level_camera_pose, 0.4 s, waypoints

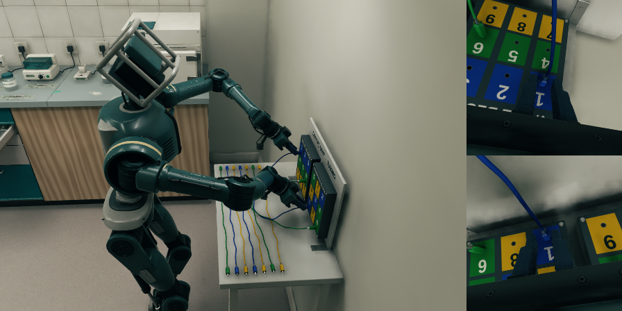R 283 948 1050, 71 71 5, -7 0 100, 21. L 267 826 1252, 71 71 5, -8 0 100, 21. Base. Camera 1016, 1 56 83, 100 -1 0
R571737513571571505493500600021 L567706563571571505492500600021 B500500500

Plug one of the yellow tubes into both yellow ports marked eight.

R553729503570571489515500599021 L550704567567570523467500595021
